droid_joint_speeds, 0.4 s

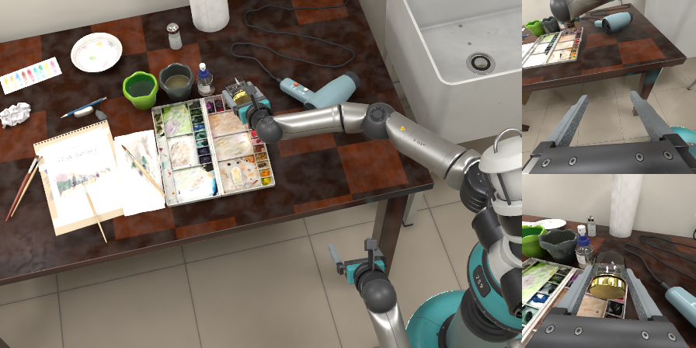R joints 88 60 -104 50 -152 64 95, 484 -704 62, 19 -91 -38, -98 -19 -3, 61. L joints 59 17 -57 115 -105 66 -11, 325 -177 76, 0 -82 -58, -100 5 -6, 80. Torso joints 21. Camera 640 553 1686, -8 -52 -85, -97 22 -4

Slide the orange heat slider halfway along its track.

[0.30, 0.25, 0.28, 0.45, 0.60, 0.47, -0.43, 0.35, 0.00, 0.00, 0.00, 0.00, 0.00, 0.00, 0.00, 0.00, 0.000]
